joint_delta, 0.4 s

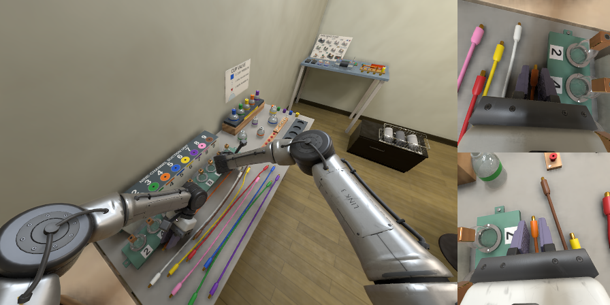R joints 91 25 -125 76 50 -83 -53, 667 -307 23, 40 -71 -59, -87 -49 0, 20. L joints 95 -1 -131 80 116 -104 11, 444 89 24, -40 71 -59, 87 49 0, 19. Torso joints 417. Base. Camera 232 -34 606, 62 -30 -73, -43 -90 0

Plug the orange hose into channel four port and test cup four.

R500501499501499501501480 L497500500497501500503481 B500500500
